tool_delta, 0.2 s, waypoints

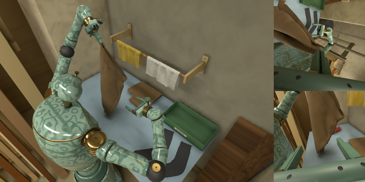R -46 803 701, -68 21 70, 72 0 69, 90. L -232 484 919, 49 64 -60, 40 -77 -50, 3. Base. Camera 1158, -2 70 71, 100 2 0

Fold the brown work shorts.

R500500500 L500500500500500500503
